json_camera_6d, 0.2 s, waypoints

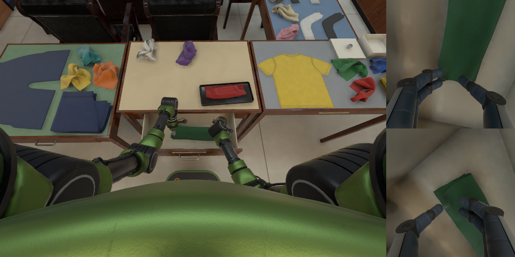R 156 6 1021, 0 27 96, -47 85 -24, 28, tips 0 -23 146, 12 22 147, -12 22 147. L -120 0 1024, 0 27 96, 6 96 -27, 28, tips 0 23 145, 12 -22 146, -12 -22 146. Base. Head 0 69. Camera 1638, 0 -36 -93
{"right": {"position": [0.156, 0.006, 1.021], "rotation": [0.884, 0.452, -0.121, -0.468, 0.851, -0.238], "gripper": 0.028, "thumb": [0.000, -0.023, 0.146], "index": [0.012, 0.022, 0.147], "middle": [-0.012, 0.022, 0.147]}, "left": {"position": [-0.120, 0.000, 1.024], "rotation": [0.998, -0.054, 0.016, 0.056, 0.960, -0.273], "gripper": 0.028, "thumb": [0.000, 0.023, 0.145], "index": [0.012, -0.022, 0.146], "middle": [-0.012, -0.022, 0.146]}, "base": [0.000, 0.000, 0.000], "head": [0.000, 1.198]}

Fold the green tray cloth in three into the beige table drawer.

{"right": {"position": [0.153, 0.017, 1.014], "rotation": [0.884, 0.456, -0.103, -0.468, 0.860, -0.205], "gripper": 0.028, "thumb": [0.000, -0.023, 0.146], "index": [0.012, 0.022, 0.147], "middle": [-0.012, 0.022, 0.147]}, "left": {"position": [-0.110, 0.011, 1.016], "rotation": [0.998, -0.054, 0.015, 0.056, 0.970, -0.236], "gripper": 0.029, "thumb": [0.000, 0.023, 0.145], "index": [0.012, -0.023, 0.147], "middle": [-0.012, -0.022, 0.146]}, "base": [0.000, 0.000, 0.000], "head": [0.006, 1.198]}
